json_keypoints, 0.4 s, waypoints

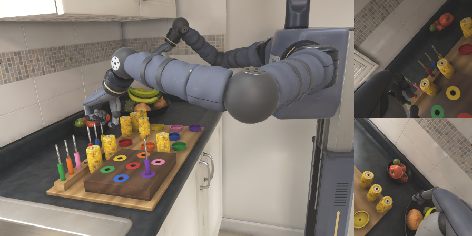R 545 -284 246, 0 0 -100, 100 0 0, 96, tips 15 -12 123, 23 106 124, 6 106 125, -10 40 66, -21 39 60. L 625 246 180, 9 -3 -100, -86 51 -9, 6, tips 18 -32 106, 18 -63 108, 6 -43 74, -9 -40 66, -21 -39 58. Base. Camera 353 971 437, 9 -95 -31, -100 -8 -6
{"right": {"points": [544.8, -283.4, 366.3, 486.8, -283.5, 246.3, 602.8, -283.5, 246.3], "thumb": [15.1, -12.3, 123.0], "index": [23.2, 105.5, 124.3], "middle": [5.9, 106.3, 125.3], "ring": [-9.8, 40.1, 66.1], "little": [-21.0, 38.9, 59.7]}, "left": {"points": [615.0, 250.1, 300.0, 614.1, 252.5, 179.3, 636.5, 239.3, 181.7], "thumb": [17.7, -31.8, 106.0], "index": [18.0, -62.5, 108.0], "middle": [6.4, -43.2, 73.6], "ring": [-9.5, -40.1, 65.5], "little": [-21.5, -39.1, 58.3]}, "base": [0.0, 0.0, 0.000]}

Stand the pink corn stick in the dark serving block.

{"right": {"points": [544.0, -283.7, 366.4, 486.1, -283.7, 246.3, 602.1, -283.7, 246.4], "thumb": [14.9, -12.0, 123.1], "index": [23.1, 105.6, 124.2], "middle": [6.0, 106.3, 125.3], "ring": [-10.4, 39.8, 66.3], "little": [-20.7, 38.9, 59.5]}, "left": {"points": [741.3, 217.2, 271.3, 741.0, 218.3, 150.6, 758.2, 198.9, 153.2], "thumb": [17.7, -31.7, 106.0], "index": [18.0, -62.4, 107.9], "middle": [6.3, -43.3, 73.8], "ring": [-9.5, -40.1, 65.8], "little": [-21.4, -39.1, 58.4]}, "base": [0.1, 0.0, 0.000]}
